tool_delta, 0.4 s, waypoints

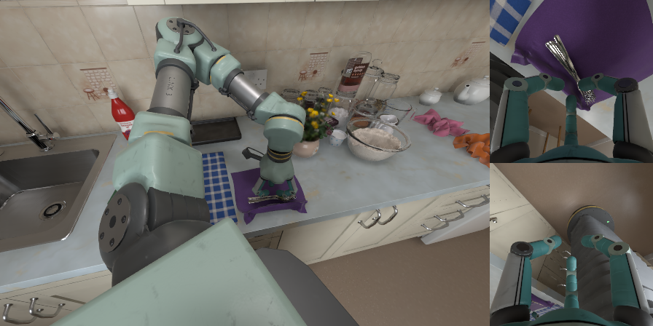R 370 392 -32, 0 100 0, -82 0 -57, 37, tips 0 -26 147, 23 13 146, -24 14 147. L 81 447 325, -1 100 0, -1 0 100, 25, tips 0 20 132, 18 -10 132, -17 -10 133. Base. Head 55 45. Camera 1412, 0 71 71, 100 0 0

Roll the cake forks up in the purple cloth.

R500500500500500500499t500500500i501501500m500500500 L500500500t500500500i500500500m500500500 B508488545 E499500
